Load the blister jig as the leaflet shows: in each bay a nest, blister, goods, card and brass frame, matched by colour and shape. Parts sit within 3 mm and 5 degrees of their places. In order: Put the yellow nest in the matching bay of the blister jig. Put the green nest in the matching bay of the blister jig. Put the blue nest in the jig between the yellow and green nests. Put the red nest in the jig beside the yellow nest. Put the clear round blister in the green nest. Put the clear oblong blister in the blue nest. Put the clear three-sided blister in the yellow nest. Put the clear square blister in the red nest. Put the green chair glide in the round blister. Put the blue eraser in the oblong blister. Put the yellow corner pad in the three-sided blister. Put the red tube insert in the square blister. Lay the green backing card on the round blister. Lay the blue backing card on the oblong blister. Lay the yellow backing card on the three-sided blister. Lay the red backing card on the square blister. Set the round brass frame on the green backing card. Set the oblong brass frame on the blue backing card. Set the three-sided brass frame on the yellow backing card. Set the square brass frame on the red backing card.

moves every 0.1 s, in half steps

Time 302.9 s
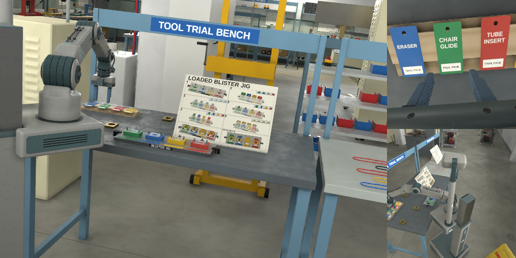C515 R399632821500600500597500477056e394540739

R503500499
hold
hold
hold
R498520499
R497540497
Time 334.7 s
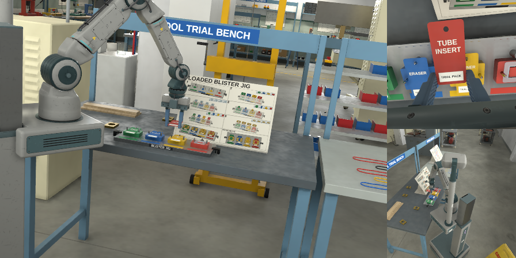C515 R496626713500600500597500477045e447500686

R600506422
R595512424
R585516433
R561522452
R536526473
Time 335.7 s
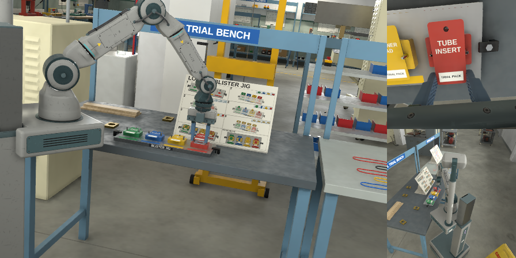C515 R521632693500600500597500477045e463510676

R498504499500504500500
R498508499
R500510500
R500512500
R500512500
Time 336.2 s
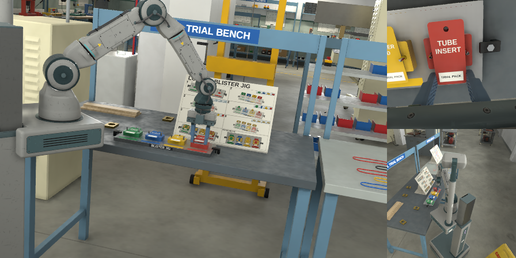C515 R521634693500600500597500476045e463511676

R500514500
R500514500
R500512500
R500508500
hold
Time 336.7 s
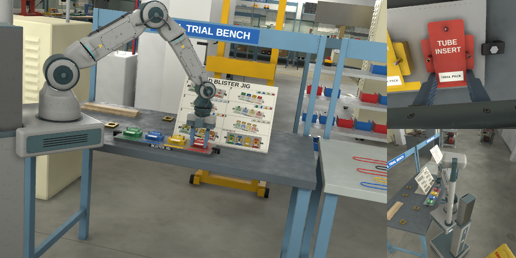C515 R521637693500600500597500476045e465513677

hold
R500500500500500500510
R500500500500500500508
hold
hold
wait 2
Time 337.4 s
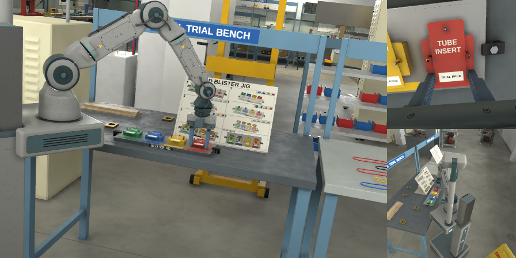C515 R521638693500600500597500476053e465513677

R500478500
R497458501
R483452511500504500500
R464462523500510500531
R437472543500520500500e449464534
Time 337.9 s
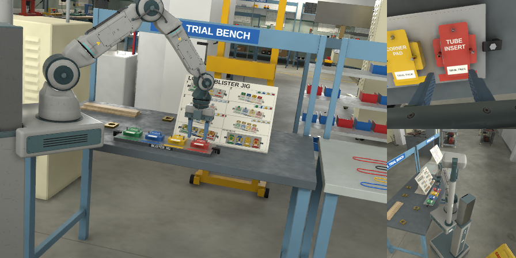C515 R517629696500600500596500472053e459506677

R412482559500532500500
R397488570499542502500
R392492571499548502500
R392494571499552502500
R390496570499552502500
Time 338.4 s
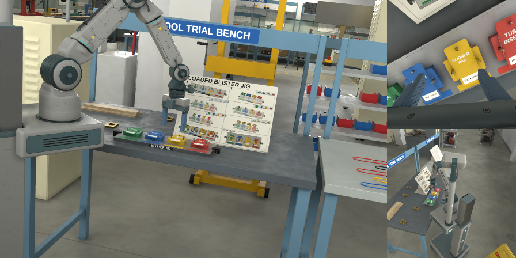C515 R491625713500600500578500437084e441498690

R390498572500552500500
R390500570500552500500
R392500571499552502500
R392502571499552502500
R392502573500552500500
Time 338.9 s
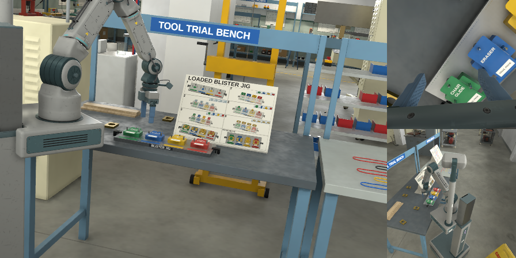C515 R461625733500600500540500408084e420495702

R390504572500554500500
R390508570499554502500e411514544
R393514569499552502500e411520544
R398520567498546499500e419524538
R409526560500540500500e432528534
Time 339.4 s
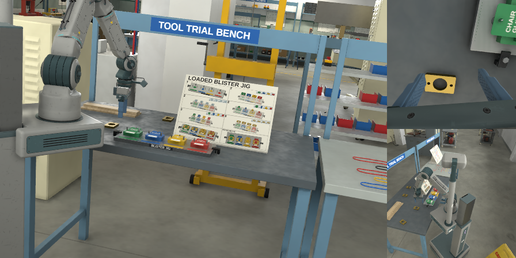C515 R433628752500600500493500400084e397499713

R435532542500530500500e455528530
R463532525500518500500e476526525
R484520509
R495506502502502501500
hold
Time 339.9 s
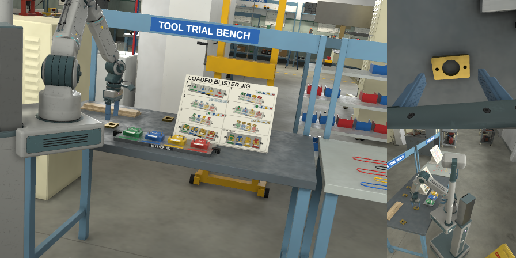C515 R423634758500600500477500403084e390504718

hold
R502522501
R504542500
R504546501
R502536501
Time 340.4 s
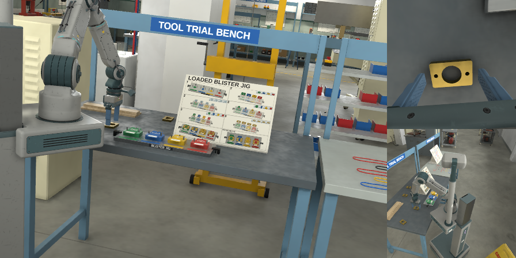C515 R423641758500600500477500403084e392508722

R498520499500502500500
hold
hold
hold
R501500498500500500476
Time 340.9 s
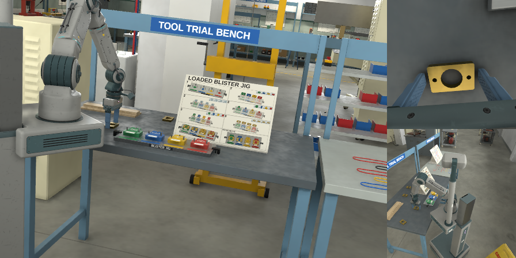C515 R423644758500600500476500403083e393510724

hold
R500500500
hold
R500488500
R500466500
R507442494500492500500
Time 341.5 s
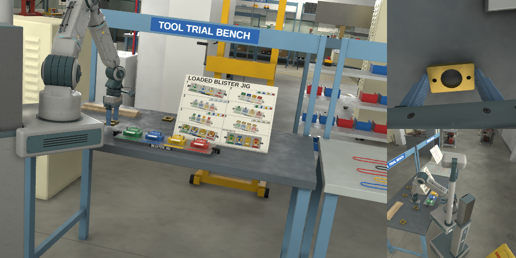C515 R423639758500600500477500403070e392508722

R513424481500478500500
R528428466500456500500
R543444443500432500500
R554464430500414500500
R557480423500408500500
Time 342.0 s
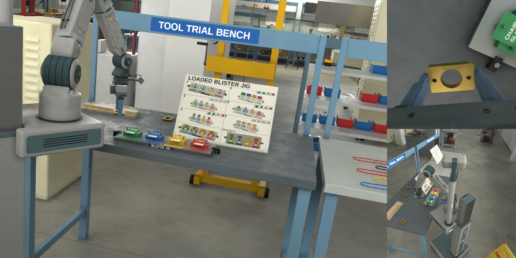C515 R433625745500600500533500406070e400494708

R557492421500408500500
R557498421500408500500
R559504422500410500500
R557512421500412500500
R548520435500428500500
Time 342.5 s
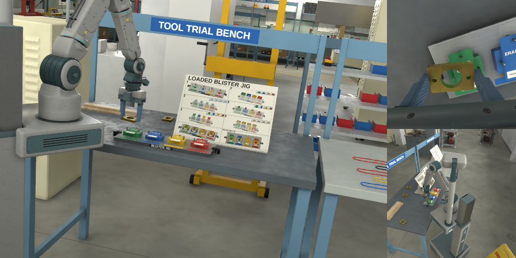C515 R448626724500600500592500461070e419489694

R531528458500452500500
R514524480500476500500
R505512493500492500500
R501502498500498500500
hold
hold
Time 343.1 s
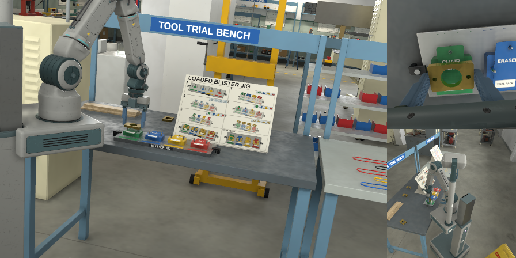C515 R451630719500600500597500477070e427491693

R501500498
R503502499
R503506499
R500508500
R498510499
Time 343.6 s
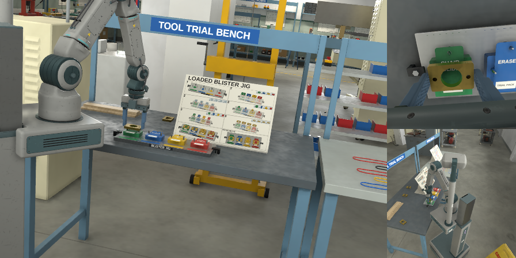C515 R452632719500600500597500477070e428492694

R500510500
R500508500
R500506500
hold
hold
hold
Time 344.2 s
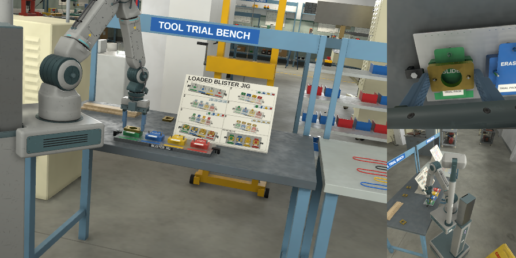C515 R452634719500600500597500477070e429494695

R500500500500500500510
R500500500500500500507
hold
hold
hold
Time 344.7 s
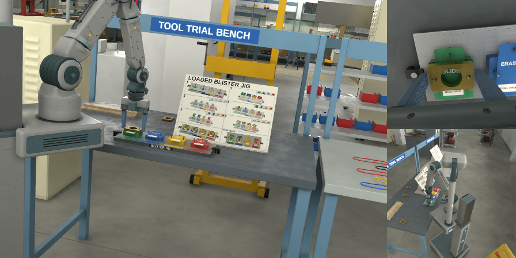C515 R452634719500600500597500477077e429494695

hold
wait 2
R500480500
R499460504
R485450516
R468454533500500500507
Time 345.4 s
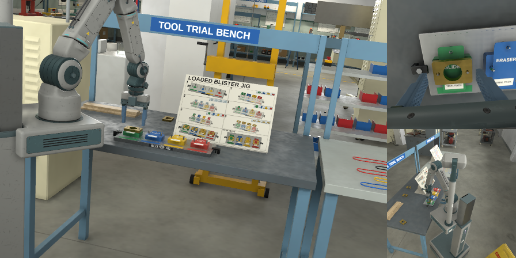C515 R450627721500600500597500477077e424490692

R449468558
R434484574
R431502577
R439514567e464518546
R459524547
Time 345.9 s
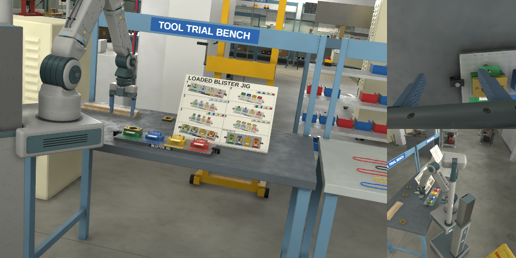C515 R435624738500600500597500477084e412490699

R478526526
R492518510
hold
hold
hold
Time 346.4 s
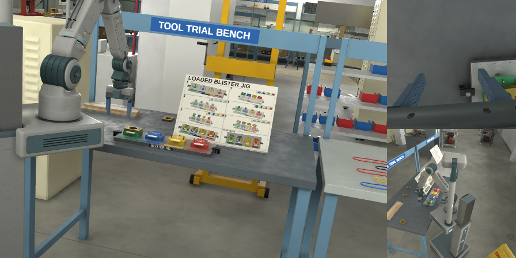C515 R432628742500600500597500477084e412493703

B504500500
B514500500
B527500500
B541500499
B552500499
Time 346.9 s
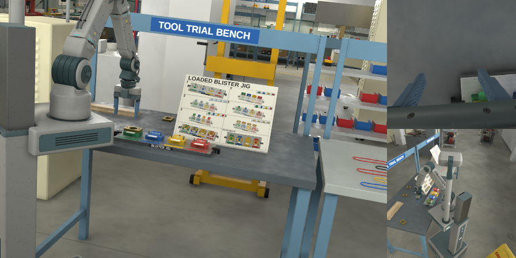C515 R441628751500600500597500477084e419493710

B558500499
B560500500
B559500500
B553500500
B544500500
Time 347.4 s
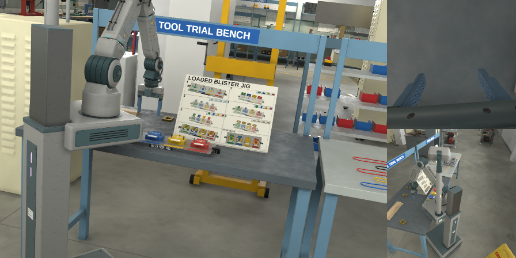C515 R465628771500600500597500477084e443493731

B532500500
B517500500
hold
hold
hold
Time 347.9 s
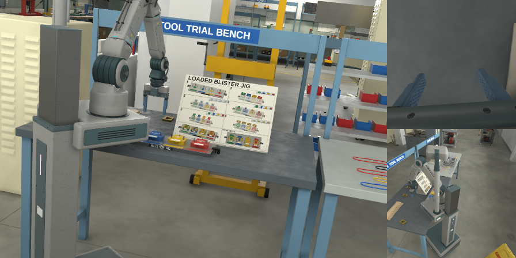C515 R469628775500600500597500477084e449493736

hold
hold
hold
R519498511500510500500
R543496527500522500500
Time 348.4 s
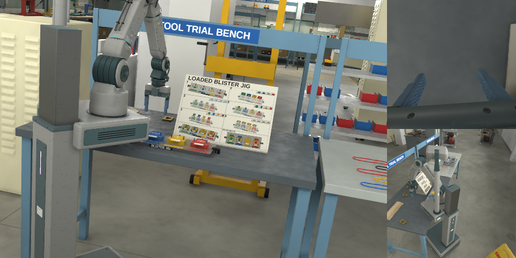C515 R472628777500600500596500472084e449493737

R571494544500538500500
R595494555500552500500
R608496564500560500500
R613496568500564500500
R615498569500564500500
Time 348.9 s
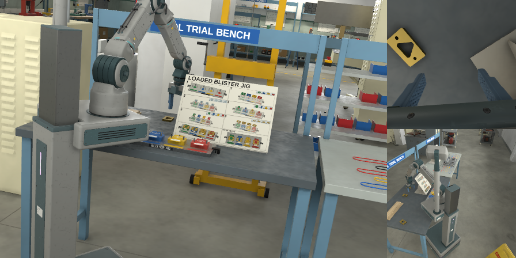C515 R499626793500600500569500428084e457503745

R616500567500564500500
R616504567500564500500
R614508566501564498500
R608516564501562498500
R599524556500558500500
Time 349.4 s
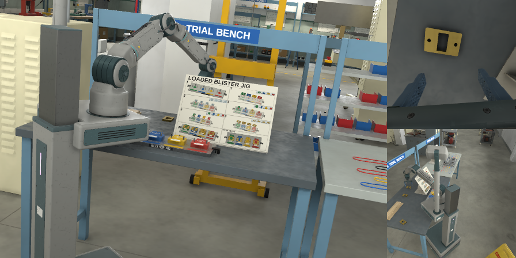C515 R529628810500600499518499402084e470526757

R571534539500546500500
R540536524503530499500
R517522511503514499500
hold
hold
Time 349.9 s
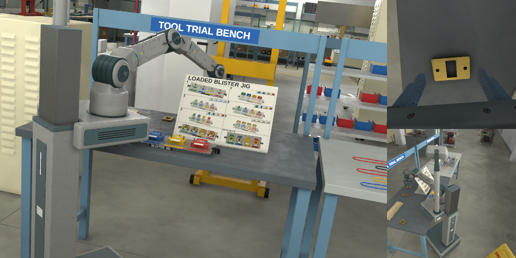C515 R537634815499600500499500400084e477541760

hold
R497520501
R497542501
R500548500
R500538500
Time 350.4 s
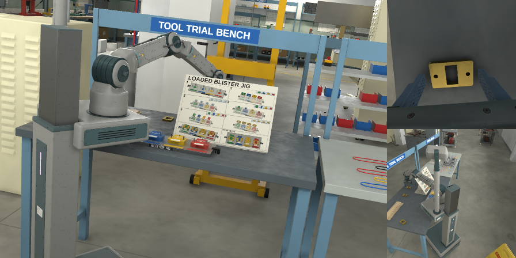C515 R536642815500600500499500400084e478545761

R500520500
hold
hold
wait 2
R500500500500500500476
hold
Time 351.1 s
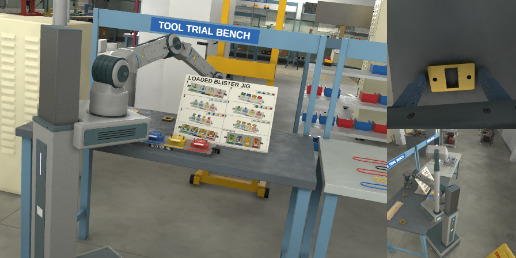C515 R536644815500600500499500400081e478547761

hold
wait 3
R500496500
R500478500
R496458499
R482450491501498498500
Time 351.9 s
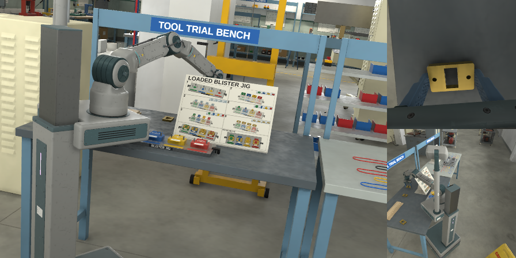C515 R536640815500600500499500400070e478544760

R465454480500494500500
R434462467500488500500e446416495
R411470454500480500500
R394476447498472499500
R391480444498466499500
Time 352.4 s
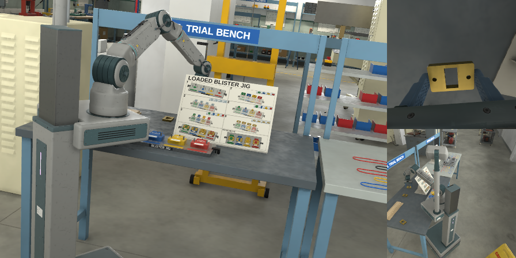C515 R517630806500600501513501401070e464521757

R389484442500464500500
R389484442499462502500
R390486440497462501500
R390488440497462501500
R396488431500462500500
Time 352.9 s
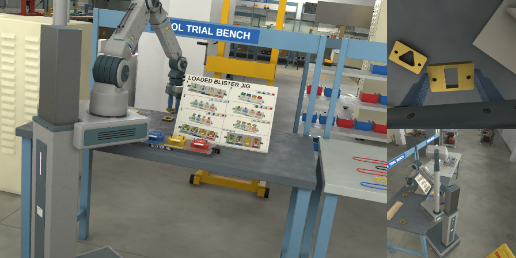C515 R488627790500600500546500411070e450501746

R405488424500462500500
R418488416500462500500
R437490412499462502500
R460492408499462502500
R486492405498462499500
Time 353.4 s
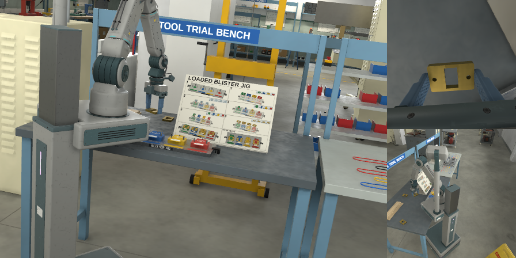C515 R468625767500600501575500433070e445489731

R517494404498462499500
R540498404500462500500
R562500404499464502500
R571502403500466500500
R571508407500470500500
